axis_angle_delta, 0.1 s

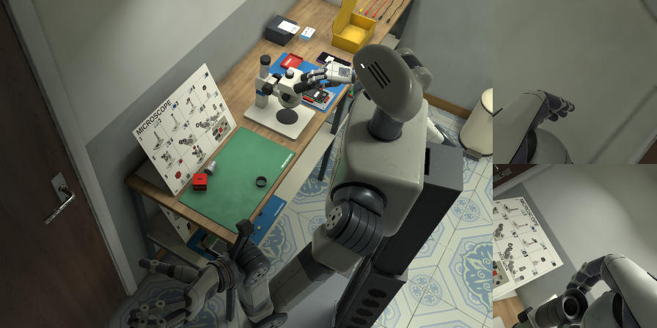R 253 -524 1077, 70 -16 -69, 70 34 63, 36, tips 15 20 124, 24 72 125, 6 71 125, -10 43 56, -22 42 51. L 416 523 1480, 95 27 17, 32 -88 -35, 96, tips 15 12 123, 21 -106 124, 4 -106 125, -13 -107 122, -28 -104 102. Base. Camera 187 784 2241, 14 -59 -79, -96 -27 4

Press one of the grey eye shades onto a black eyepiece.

right position: -0.9 0.2 1.0; gripper: 4.7; thumb: 0.0 -0.4 0.0; index: 0.0 0.5 0.0; middle: 0.0 0.7 0.0; ring: 0.0 -0.2 0.4; little: 0.0 -0.2 0.3
left position: 0.0 0.0 0.0
base: 0.0 0.0 0.0
